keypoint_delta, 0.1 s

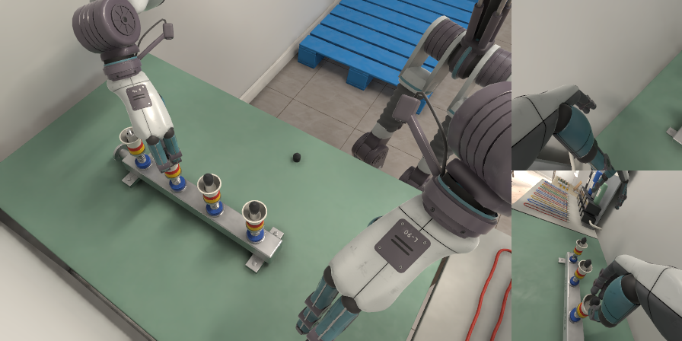R -193 606 451, -1 100 0, 39 0 -92, 23, tips 21 36 153, 33 80 154, 9 80 154. L 111 471 133, 0 100 0, 77 0 64, 119, tips 21 13 152, 30 -130 154, 6 -130 154. Base. Camera 794, -1 83 55, 100 2 0

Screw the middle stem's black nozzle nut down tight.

R500502498493500489509500516t500505500i500496500m500495500 L500501499500500501500501501m500500500 B500500500
